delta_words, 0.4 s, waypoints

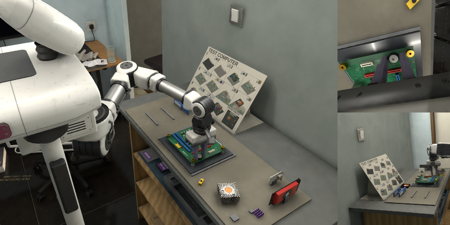R 119 773 871, 0 100 0, -86 0 -52, 26. Base. Camera 827, 0 55 84, 100 0 0

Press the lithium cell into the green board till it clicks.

R up 6 tipaway 0 B500500500
